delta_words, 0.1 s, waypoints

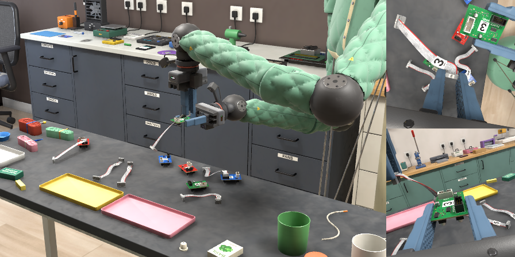R -31 562 1643, -79 1 -62, -62 0 79, 39. L -15 501 1564, 2 100 -1, 74 -1 67, 16. Camera 1521, 0 34 94, 100 0 0

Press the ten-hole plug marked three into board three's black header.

R left 1 down 1 near 1 tipaway 0 close 39 L left 22 up 5 away 20 cw 2 close 16
